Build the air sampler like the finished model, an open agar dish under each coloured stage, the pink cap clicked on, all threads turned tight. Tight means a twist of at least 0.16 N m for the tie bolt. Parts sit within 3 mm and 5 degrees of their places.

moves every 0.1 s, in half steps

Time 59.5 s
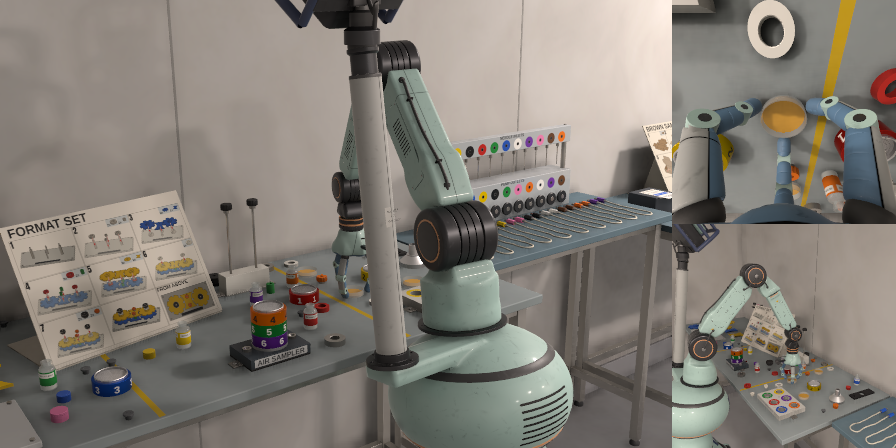C516 R509663701500600500400500491056t500464646i531518646m469518646e528529655

R500500500t500504501i497498501m503498501
Rt500504500i496498500m504498500
Rt500505500i496498500m504498500
Rt500502499i497498499m503498499
Rt500505499i493496498m507496498
Rt500508497i489493496m511493496
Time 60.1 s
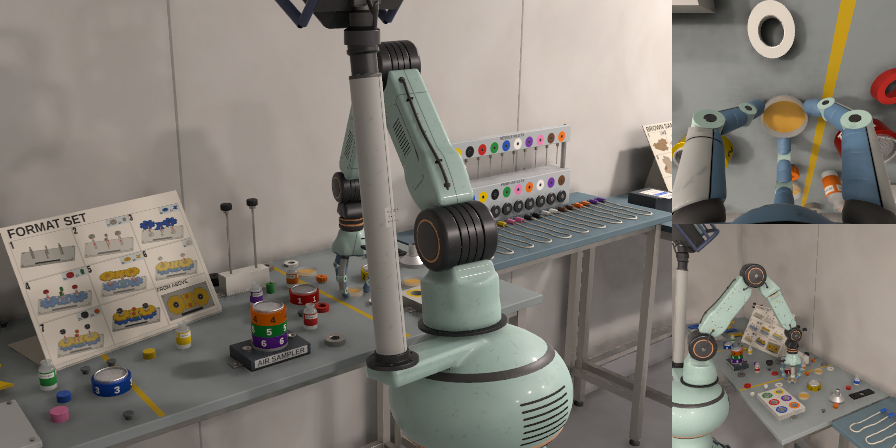C516 R509663701500600500400500491051t500467647i529517646m471517647e528529655

Rt500509497
hold
hold
R500478500
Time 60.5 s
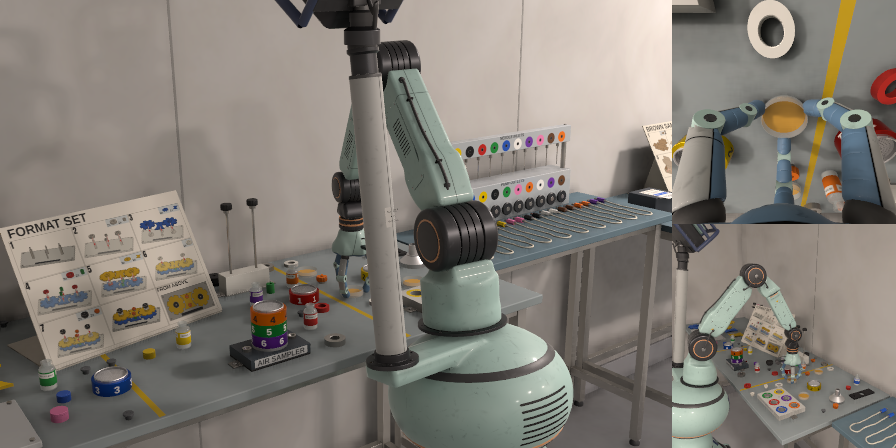C516 R509663701500600500400500491049t500468646i528516646m472516646e528529655

R499454497
R495438491
R491436481
R479446458
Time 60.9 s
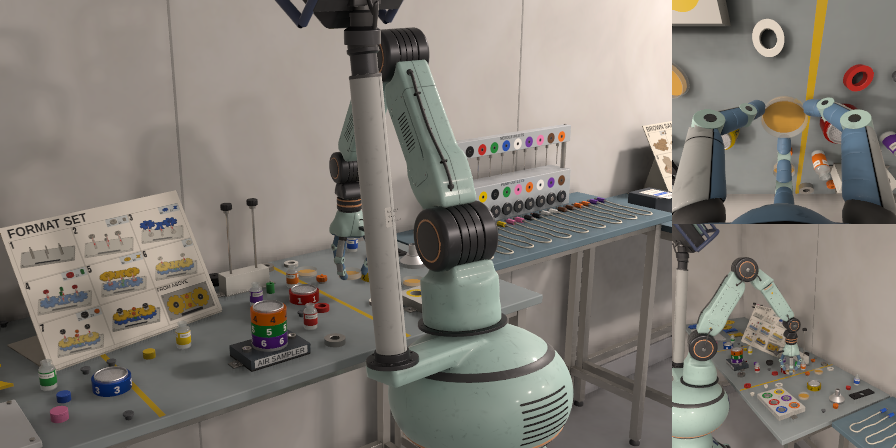C516 R507650698500600501400500491049t500468646i528516646m472516646e531522647

R467462436
R459472419
R455476411
R454476410
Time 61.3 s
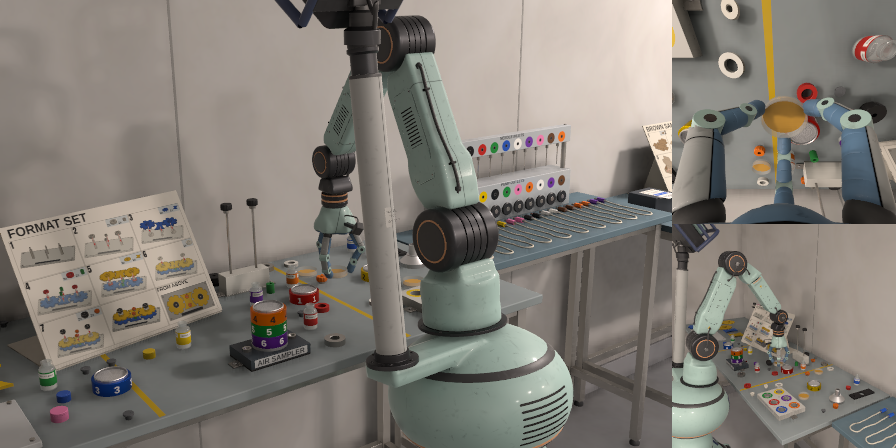C516 R498643680500600501400500491049t500468646i528516646m472516646e532516634

R452476410
R454478409
R452478408
R452476408
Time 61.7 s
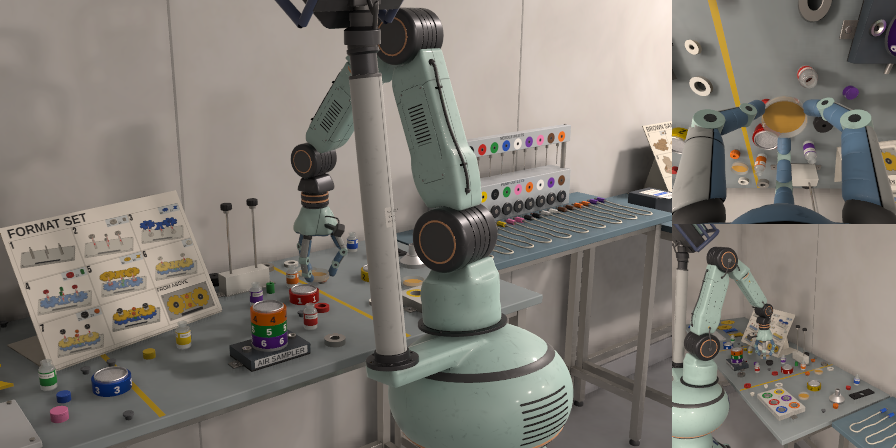C516 R488638660500600502400500491049t500468646i528516646m472516646e534513624

R452476408
R452478408
R452478408
R452480408
